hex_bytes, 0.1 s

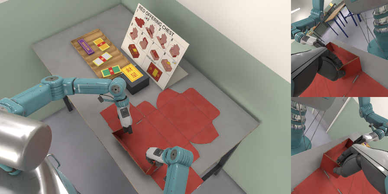R 32 1091 399, 0 100 0, -80 0 60, 8, tips 14 33 125, 21 55 124, 3 59 125. L -100 1090 566, 0 100 1, -39 -1 92, 8, tips 14 -33 124, 21 -54 124, 5 -58 125. Base. Camera 1173, -1 83 56, 100 1 0

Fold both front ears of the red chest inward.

7F57B37948028008B8D4F8057F38058008008008058117FF7F78467948057F473ED088008008008007F2806800800800800800800
